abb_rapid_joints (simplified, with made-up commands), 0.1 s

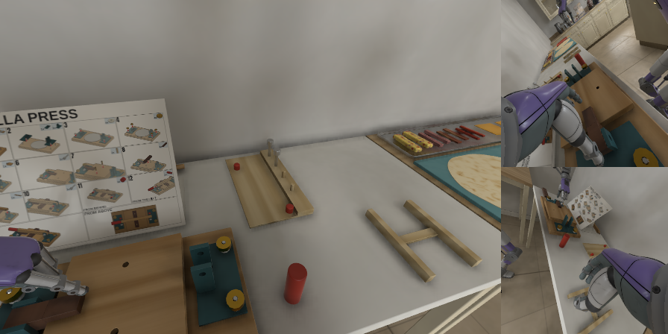R joints 134 78 -93 101 124 -78 -51, 442 -301 202, 0 0 -100, 26 97 0, 36, tips 15 21 124, 24 72 126, 6 72 125, -10 40 66. L joints 117 126 -95 132 120 -64 -62, 245 360 94, 2 -2 -100, -51 86 -3, 72, tips 15 13 123, 15 -105 123, 6 -43 76, -10 -40 66. Torso joints 409. Base. Camera 178 22 445, 78 20 -59, 25 -97 0
T_ROB_R: MoveAbsJ [133.6,77.9,-92.6,101.0,124.5,-78.2,-51.3], v10, fine, tool0;
T_ROB_R: g_MoveTo 36.0;
T_ROB_R: Set_thumb [14.8,21.3,124.4];
T_ROB_R: Set_index [24.1,72.1,125.6];
T_ROB_R: Set_middle [6.0,72.5,125.3];
T_ROB_R: Set_ring [-9.8,40.2,65.6];
T_ROB_L: MoveAbsJ [116.9,125.7,-94.9,131.8,119.9,-63.5,-62.5], v10, fine, tool0;
T_ROB_L: g_MoveTo 72.0;
T_ROB_L: Set_thumb [15.2,12.6,122.9];
T_ROB_L: Set_index [15.3,-105.4,123.4];
T_ROB_L: Set_middle [6.4,-43.5,75.5];
T_ROB_L: Set_ring [-9.9,-40.5,66.2];
Set_torso [409.3];
Set_base [0.0,0.0,0.0];

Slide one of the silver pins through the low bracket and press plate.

T_ROB_R: g_MoveTo 35.8;
T_ROB_R: Set_thumb [14.5,21.1,124.6];
T_ROB_R: Set_index [24.0,72.0,125.7];
T_ROB_R: Set_middle [6.1,72.4,125.4];
T_ROB_R: Set_ring [-9.8,40.2,65.7];
T_ROB_L: Set_thumb [15.3,12.9,123.2];
T_ROB_L: Set_index [16.0,-105.5,123.4];
T_ROB_L: Set_middle [6.6,-43.3,74.5];
T_ROB_L: Set_ring [-9.9,-40.4,65.5];
Set_base [0.0,-0.1,0.0];
